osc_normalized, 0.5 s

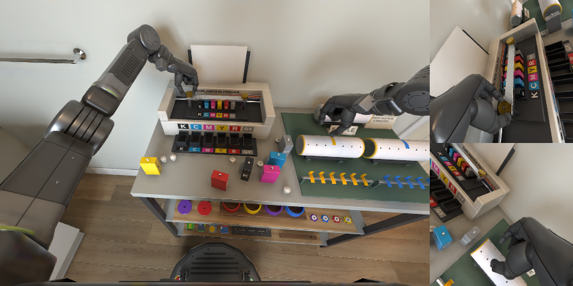R 439 -337 192, 0 0 -100, 97 25 0, 20, tips 15 22 124, 15 71 126, 6 43 74, -10 40 66, -22 39 59. L 651 100 163, 1 -1 -100, -42 91 -1, 11, tips 16 -29 124, 15 -64 126, 7 -45 63, -10 -42 56, -22 -42 51. Base. Head 0 50. Camera 82 -2 563, 62 0 -78, 0 -100 0

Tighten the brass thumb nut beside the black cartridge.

[0.000, 0.000, 0.000, 0.000, 0.000, 0.000, 0.58, 0.000, 0.000, 0.000, 0.000, 0.000, 0.000, 0.000, 0.000, 0.000, 0.000, 0.000, 0.000, 0.000, 0.000, 0.000, 0.000, -0.001, 0.002, 0.000, 0.000, 0.000, 0.62, -0.002, 0.130, 0.031, -0.022, -0.153, 0.042, 0.000, 0.000, 0.000, 0.000, 0.000, 0.000, 0.000, 0.000, 0.000, 0.000, 0.000, 0.000, 0.000, 0.000]
